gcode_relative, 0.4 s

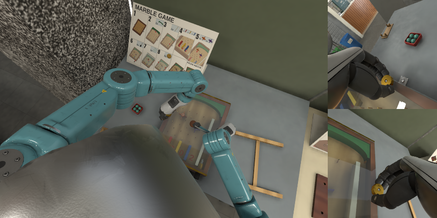R 416 -134 73, 0 0 -100, 85 -53 0, 21, tips 14 27 125, 25 64 126, 6 63 126. L 419 109 73, 0 0 -100, 85 -52 0, 22, tips 16 -27 125, 23 -64 126, 6 -63 125. Base. Camera 138 15 808, 37 15 -92, 41 -91 1

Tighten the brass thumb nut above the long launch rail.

T1 G91 G1 X0.3 Y1.0 Z-0.3 A-0.1 B0.1 C39.4 S29.2
T1 M100 (thumb) -1.1 -5.3 -0.8
T1 M100 (index) 0.2 3.6 -0.7
T1 M100 (middle) 0.0 5.6 -0.7
T2 G91 G1 X-0.2 Y0.4 Z-0.1 A-0.2 B0.0 C39.2 S29.2
T2 M100 (thumb) 0.3 5.8 0.4
T2 M100 (index) -0.3 -4.0 0.1
T2 M100 (middle) -0.1 -3.4 0.3
